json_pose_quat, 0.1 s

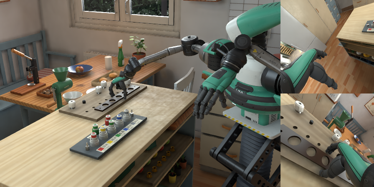R 348 -670 30, -1 -1 -100, 48 -87 0, 67, tips 15 6 124, 24 87 125, 6 88 125, -10 40 66, -22 39 60. L 443 171 298, 0 0 -100, -100 0 0, 96, tips 15 12 123, 21 -106 124, 4 -106 125, -13 -107 122, -28 -104 102. Base. Camera 1123 884 747, -47 -80 -38, -86 52 -2
{"right": {"position": [0.348, -0.670, 0.030], "rotation": [0.002, 0.968, 0.250, -0.005], "gripper": 0.067, "thumb": [0.015, 0.006, 0.124], "index": [0.024, 0.087, 0.125], "middle": [0.006, 0.088, 0.125], "ring": [-0.010, 0.040, 0.066], "little": [-0.022, 0.039, 0.060]}, "left": {"position": [0.443, 0.171, 0.298], "rotation": [0.000, 0.707, -0.707, 0.000], "gripper": 0.096, "thumb": [0.015, 0.012, 0.123], "index": [0.021, -0.106, 0.124], "middle": [0.004, -0.106, 0.125], "ring": [-0.013, -0.107, 0.122], "little": [-0.028, -0.104, 0.102]}, "base": [0.000, 0.000, 0.000]}

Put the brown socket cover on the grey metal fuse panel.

{"right": {"position": [0.348, -0.670, 0.029], "rotation": [0.000, 0.968, 0.251, -0.005], "gripper": 0.058, "thumb": [0.015, 0.010, 0.124], "index": [0.024, 0.081, 0.125], "middle": [0.006, 0.083, 0.125], "ring": [-0.010, 0.040, 0.065], "little": [-0.021, 0.039, 0.060]}}
